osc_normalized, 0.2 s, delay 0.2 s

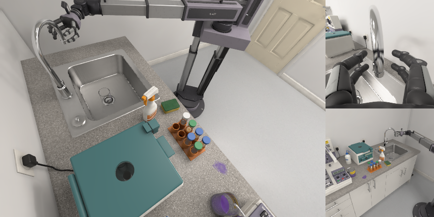R 660 -857 1157, 99 1 -15, 1 -100 0, 55, tips 19 -36 147, 18 36 146, -18 36 146, -18 -36 146. Camera 1258 -265 1622, -56 -2 -83, -20 97 11

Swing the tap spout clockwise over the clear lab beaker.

[0.002, 0.004, -0.002, 0.003, 0.002, -0.015, 0.12, 0.000, 0.000, 0.000, 0.000, 0.000, 0.000, 0.000, 0.000, 0.000, 0.000, 0.000, 0.000]
